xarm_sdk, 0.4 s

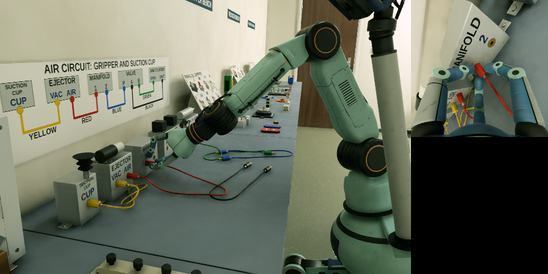R 597 213 51, 82 1 -57, -57 0 -82, 24, tips 0 -19 145, 18 9 145, -18 9 145. Base. Camera 176 1053 371, 28 -92 -26, -96 -29 0
arm.set_servo_cartesian([597.2, 212.7, 51.1, -124.9, 0.4, -89.7])
arm.set_gripper_position(143)
arm.move_thumb(0.0, -19.1, 144.6)
arm.move_index(18.3, 9.1, 144.9)
arm.move_middle(-18.2, 8.7, 145.1)
base.move(0.0, 0.0, 0.0)

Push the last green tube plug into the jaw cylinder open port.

arm.set_servo_cartesian([560.6, 200.9, 78.6, -126.1, 2.5, -94.5])
arm.set_gripper_position(184)
arm.move_thumb(0.0, -22.9, 146.6)
arm.move_index(19.9, 10.9, 145.9)
arm.move_middle(-20.2, 11.6, 146.6)
